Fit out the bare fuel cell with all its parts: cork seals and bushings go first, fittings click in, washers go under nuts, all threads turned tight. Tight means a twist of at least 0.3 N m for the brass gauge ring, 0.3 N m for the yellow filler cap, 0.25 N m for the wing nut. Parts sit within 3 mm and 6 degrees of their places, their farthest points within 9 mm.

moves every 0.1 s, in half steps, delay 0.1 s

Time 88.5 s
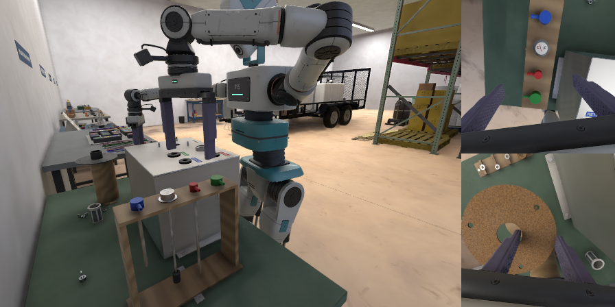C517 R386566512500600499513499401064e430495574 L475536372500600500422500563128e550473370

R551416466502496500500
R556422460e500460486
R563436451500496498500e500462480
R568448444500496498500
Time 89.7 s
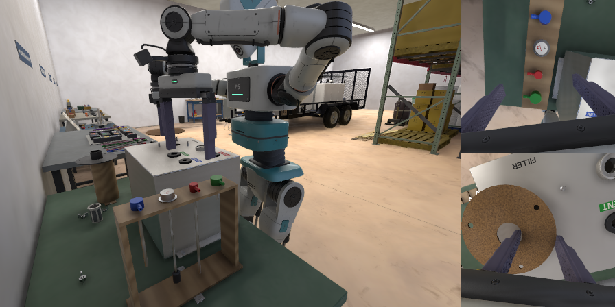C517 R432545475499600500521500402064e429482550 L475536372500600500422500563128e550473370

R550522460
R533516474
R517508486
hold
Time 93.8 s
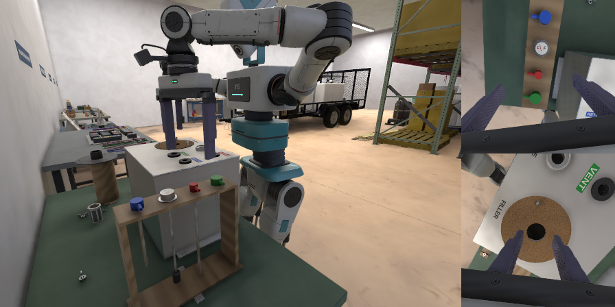C517 R439541481499600500445499416055e431476557 L475536372500600500422500563128e550473370

R494496523500536500500
R492496523500536500500e505492524
R493498525500536500500e507490523
R491498527500536500500e507492525
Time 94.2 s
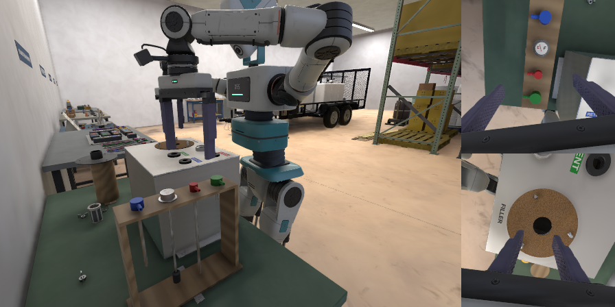C517 R437540486499600500424499435055e432475562 L475536372500600500422500563128e550473370

R489498529500536500500
R489500529500536500500
R487502530502536498500
R485502530502536500500
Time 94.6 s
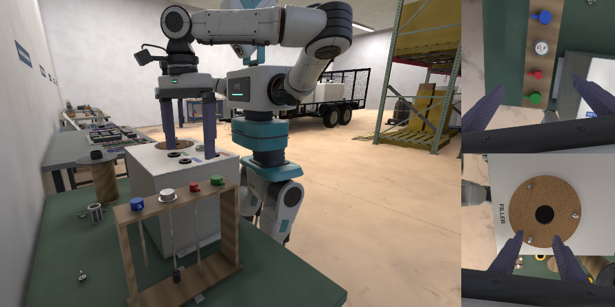C517 R435540493499600500409499458055e433475569 L475536372500600500422500563128e550473370

R485502532500536500500
R488502534500536500500
R486504534500536500500
R486506534500536500500
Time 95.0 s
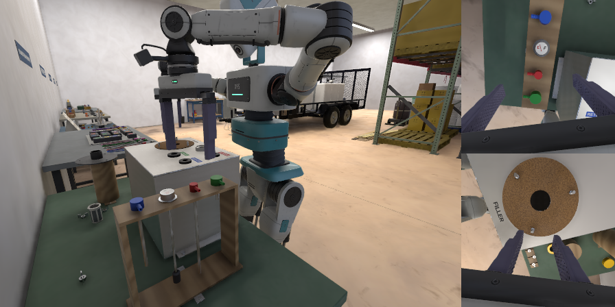C517 R432540500500600500401500484055e435476576 L475536372500600500422500563128e550473370

R484506534500536500500
R484508534500536500500
R484510536500536500500e513502531
R486510538500536500500
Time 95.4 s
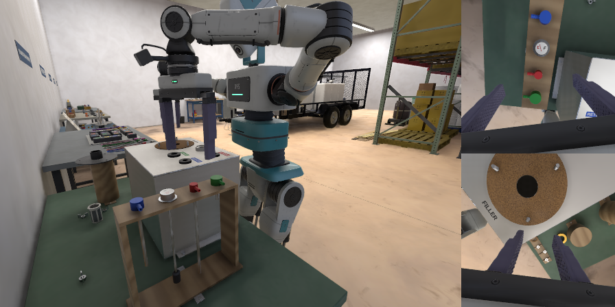C517 R428542507500600500401500512055e437477583 L475536372500600500422500563128e550473370

R486510540500536500500
R487514542502536500500
R485516544502536500500
R485518542500536500500
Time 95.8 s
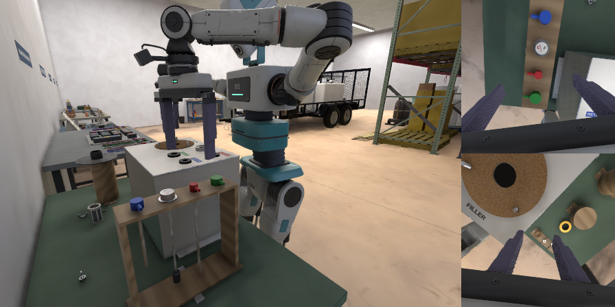C517 R425545516500600500408500539055e440480591 L475536372500600500422500563128e550473370

R486520540500536500500
R488522540500536500500
R490526537500538500500
R492530533500536500500
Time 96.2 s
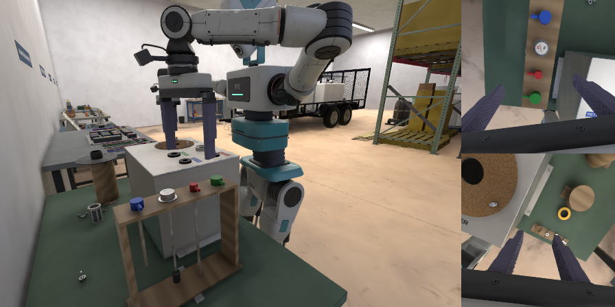C517 R422549525500600499422500563055e444484598 L475536372500600500422500563128e550473370

R495534529502536500500
R499538524502536500500
R502542518500536500500e509510513
R502546516500536502500
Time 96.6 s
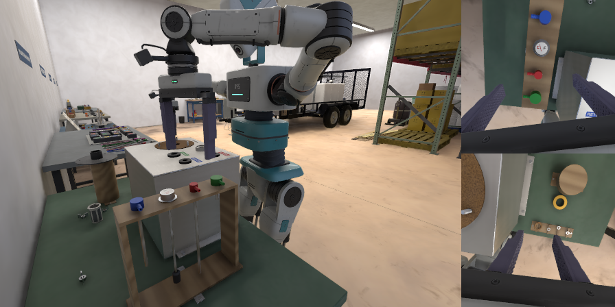C517 R421557531500600500442500582055e446487602 L475536372500600500422500563128e550473370

R504548514500536502500
R506550513500536500500
R505550511500536500500
R505548510500536500500
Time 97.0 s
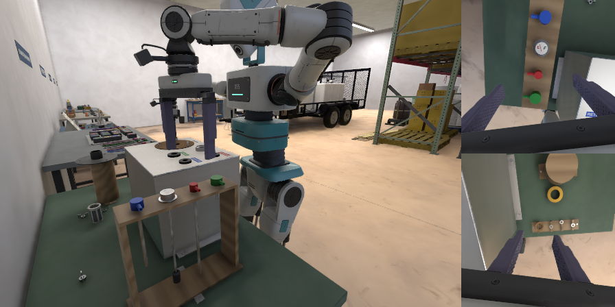C517 R422568534500600500467500594055e447491604 L475536372500600500422500563128e550473370

R507548509500536500500
R509550509500536500500
R507550507500536500500
R507550505500536500500
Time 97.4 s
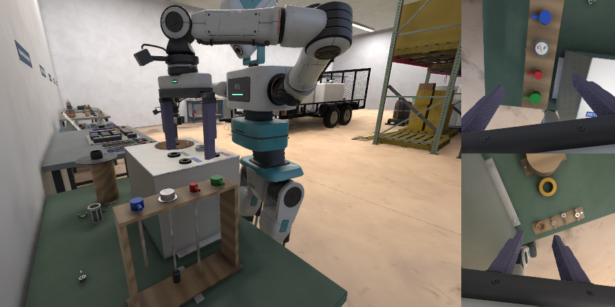C517 R424579536500600500494500600055e448494604 L475536372500600500422500563128e550473370

R507552505500536500500e496510496
R507552505500536500500e496510496
R508554503500536502500e493508495
R508554501500536502500
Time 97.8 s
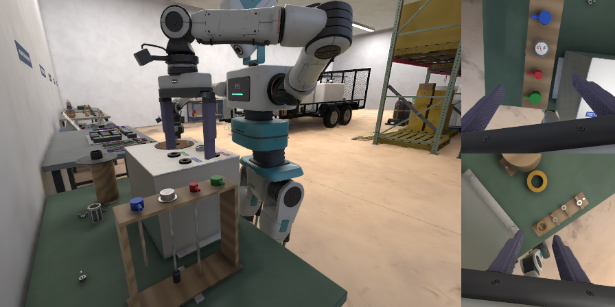C517 R425590537500600500522499598055e446497603 L475536372500600500422500563128e550473370

R510552503498536500500
R509550505498538500500
R509548505500538500500
R509548505500536500500
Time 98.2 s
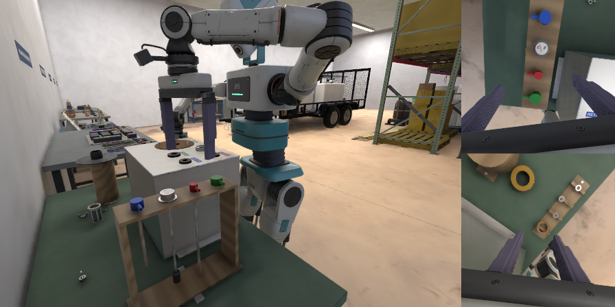C517 R427602538500600500548500588055e445500602 L475536372500600500422500563128e550472370

R509548507500536500500e500530496
R509548509500536500500e500526498
R509548507500534500500e498520496 L500500500
R507544505500532500500
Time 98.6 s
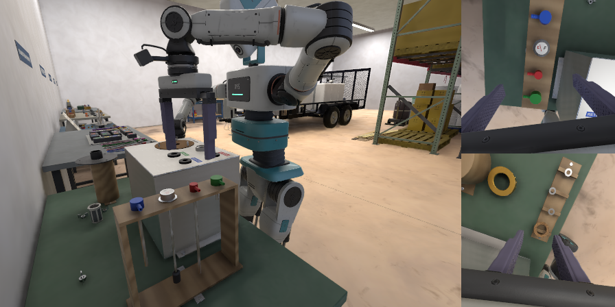C517 R429613539500600500570500571055e444506601 L475536372500600500422500563128e550472370

R504532504500524500500
R502520502500516502500
R502510502
R502504502500502500500
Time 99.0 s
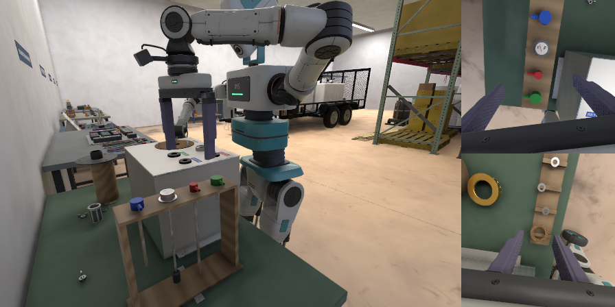C517 R430619540500600500581500559055e444508600 L475536372500600500422500563128e550472370

R500500500
hold
hold
hold
R500512500
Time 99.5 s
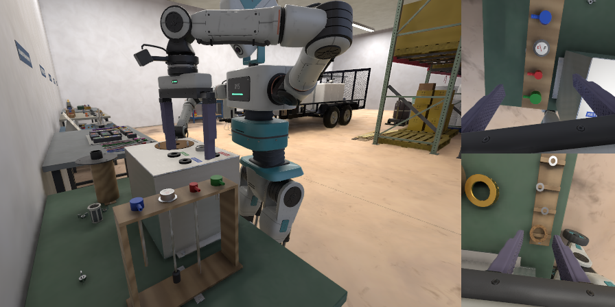C517 R430619540500600500581500559055e444508599 L475536372500600500422500563128e550472370

R502522500
R502528500
R502528500498500500500
R502524500
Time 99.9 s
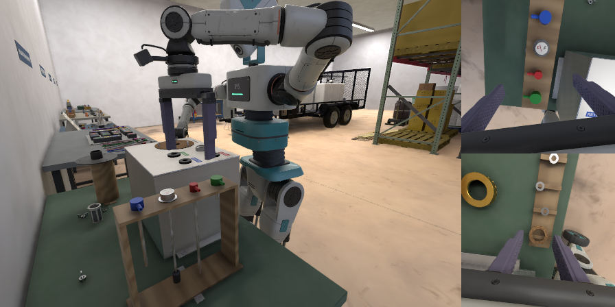C517 R430624540500600500581500559055e443510598 L475536372500600500422500563128e550472370

R500520502
R500512500
hold
hold
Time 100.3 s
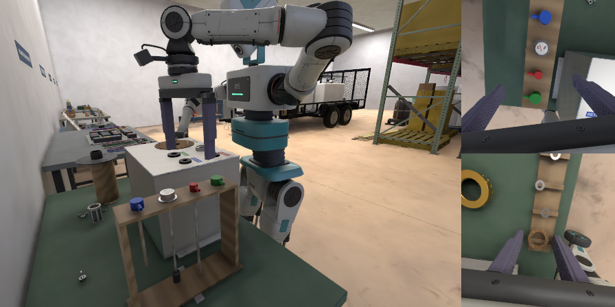C517 R431627540500600499581500559055e442512597 L475536372500600500422500563128e550472370

R500500500500500500497
hold
hold
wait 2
R500500500500500500497
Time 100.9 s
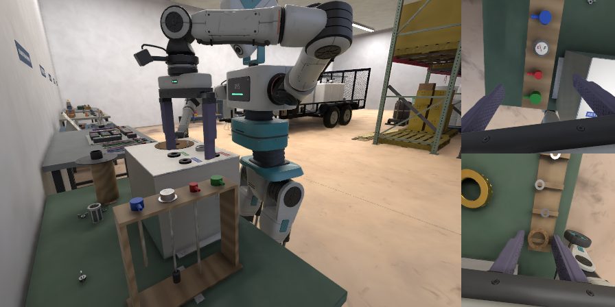C517 R431627540500600499581500559052e442512597 L475536372500600500422500563128e550472370

hold
R500500500500500500497
hold
R500500500500500500497
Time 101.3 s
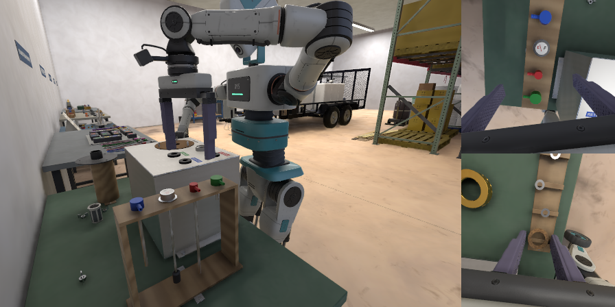C517 R431627540500600499581500559046e442512597 L475536372500600500422500563128e550472370

hold
R500500500500500500497
hold
R500500500500500500497
